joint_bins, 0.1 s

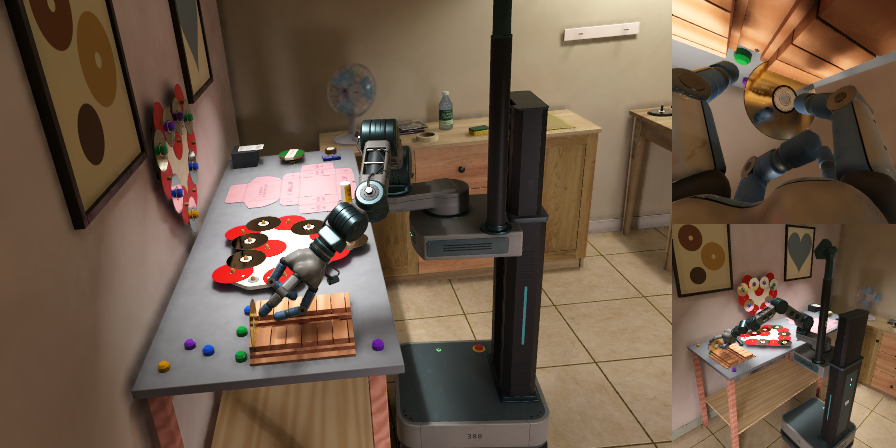R joints -10 -72 48 77 44 15 -27, 522 561 98, 72 32 -62, -5 91 42, 130, tips 0 -74 158, 28 0 158, 0 75 158, 23 0 99. Torso joints 576. Base. Camera 241 1659 793, 9 -91 -41, -99 -6 -9

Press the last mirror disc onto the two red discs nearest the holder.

121 137 136 121 130 125 122 207 128 128 128 128 128 128 128 128 128 128 128 128 128 128 128 128
